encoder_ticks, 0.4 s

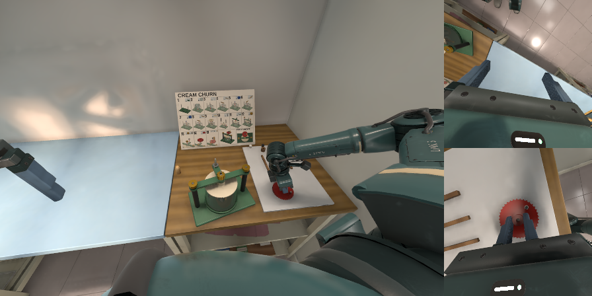R joints 86 72 -119 114 -113 81 162, 323 -414 887, -15 -34 -93, -92 39 0, 22. L joints 114 57 -84 122 -65 104 -111, 338 214 1201, 0 0 -100, 0 100 0, 110. Torso joints 474. Base. Camera 106 -35 1411, 69 -31 -66, -42 -91 0
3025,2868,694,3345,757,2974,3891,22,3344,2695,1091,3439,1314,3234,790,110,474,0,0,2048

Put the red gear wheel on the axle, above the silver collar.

3105,2926,759,3414,818,3098,3851,0,3344,2695,1091,3440,1314,3234,790,110,475,0,0,2048
